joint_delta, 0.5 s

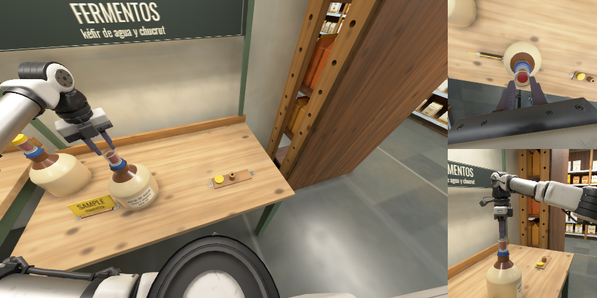R joints -85 104 77 91 76 102 137, 653 322 311, 0 0 -100, 55 -83 0, 30. Torso joints 616. Base. Camera 250 -12 669, 69 -10 -72, -15 -99 0

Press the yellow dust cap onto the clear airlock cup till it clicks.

R514515483531476506447535 B500500500
